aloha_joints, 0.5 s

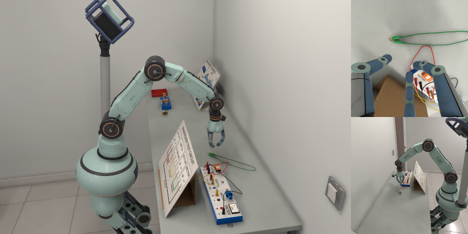R joints 6 26 95 1 51 68, 504 -51 123, -1 0 -100, 27 -96 0, 41, tips 0 -51 147, 15 9 147, -15 9 147. Torso joints 279. Base. Camera 150 -1453 1054, 9 88 -47, 99 -13 -4
[0.098, 0.462, 1.662, 0.014, 0.894, 1.188, 0.29, 0.000, -0.051, 0.147, 0.015, 0.009, 0.147, -0.015, 0.009, 0.147, 0.279, 0.000, 0.000, 0.000]

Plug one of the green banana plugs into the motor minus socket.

[0.033, 0.552, 1.685, 0.009, 0.770, 0.941, 0.29, 0.000, -0.051, 0.146, 0.014, 0.008, 0.147, -0.014, 0.008, 0.147, 0.279, 0.000, 0.000, 0.000]
